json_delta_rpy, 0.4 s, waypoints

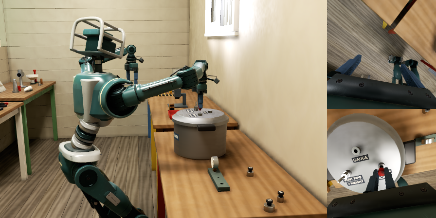R 517 -179 278, 0 0 -100, -42 -91 0, 17. L 401 440 351, 0 0 -100, 0 -100 0, 110. Base. Camera -506 -1622 629, 47 86 -20, 87 -49 -1

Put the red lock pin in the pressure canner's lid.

{"right": {"position": {"x": -0.4, "y": -0.6, "z": -10.2}, "grip": 0.00}, "left": {"position": {"x": 0.0, "y": 0.1, "z": 0.0}}, "base": {"forward": -0.1, "left": -0.1, "turn_left": 0.0}}
